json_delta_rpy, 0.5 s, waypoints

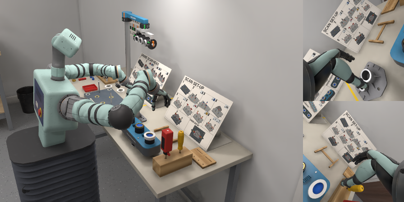R 464 -301 1077, 0 0 -100, 100 9 0, 62, tips 13 2 105, 17 76 105, 3 76 106. L 496 57 953, 1 1 -100, -94 34 0, 76, tips 13 6 104, 18 -81 107, 4 -84 105. Base. Camera -198 -1359 1746, 45 77 -46, 87 -50 1

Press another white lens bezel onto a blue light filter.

{"right": {"position": {"x": 0.0, "y": 0.6, "z": 0.1}, "rotation": {"roll": -0.1, "pitch": 0.0, "yaw": 0.0}, "thumb": {"thumb_x": 0.1, "thumb_y": -0.2, "thumb_z": -0.4}, "index": {"index_x": 0.0, "index_y": 0.2, "index_z": 0.0}, "middle": {"middle_x": 0.0, "middle_y": -0.7, "middle_z": 0.0}}, "left": {"position": {"x": 47.9, "y": 189.0, "z": -29.2}, "rotation": {"roll": -0.4, "pitch": 0.2, "yaw": -4.0}, "thumb": {"thumb_x": 0.1, "thumb_y": 0.0, "thumb_z": 0.0}, "index": {"index_x": 0.2, "index_y": -3.7, "index_z": -1.5}, "middle": {"middle_x": 0.0, "middle_y": -0.2, "middle_z": 0.0}}}
